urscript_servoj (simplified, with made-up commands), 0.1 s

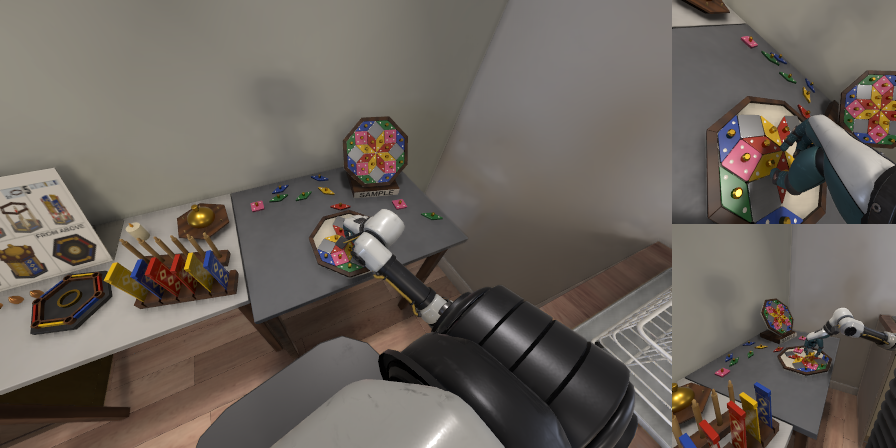R joints -10 30 126 14 -74 27, 397 -332 840, 3 0 -100, 99 -15 3, 18, tips 15 24 124, 15 69 126, 7 44 70, -10 40 64, -21 39 58. Torso joints 337. Base. Camera 76 -48 1433, 53 -37 -76, -55 -84 2
servoj([-0.1798, 0.5276, 2.2068, 0.2418, -1.2877, 0.4630])
rq_move(208)
set_thumb([0.015, 0.024, 0.124])
set_index([0.015, 0.069, 0.126])
set_middle([0.007, 0.044, 0.070])
set_ring([-0.010, 0.040, 0.064])
set_little([-0.021, 0.039, 0.058])
set_torso([0.337])
set_base([0.000, 0.000, 0.0000])

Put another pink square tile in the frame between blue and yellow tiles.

servoj([-0.1360, 0.5818, 2.1698, 0.2544, -1.3070, 0.5456])
set_index([0.015, 0.070, 0.126])
set_middle([0.007, 0.044, 0.072])
set_ring([-0.010, 0.040, 0.065])
